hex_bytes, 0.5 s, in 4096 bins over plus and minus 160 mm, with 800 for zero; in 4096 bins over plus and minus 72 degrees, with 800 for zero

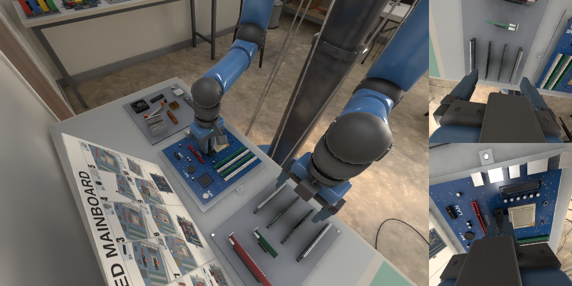R -10 522 395, 0 100 0, 78 0 62, 15. L 210 430 178, 0 100 0, -62 0 78, 94. Base. Camera 556, 2 78 62, 100 -3 0

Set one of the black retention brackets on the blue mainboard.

7FF80078C800800800E9C800800800800800800000800800800
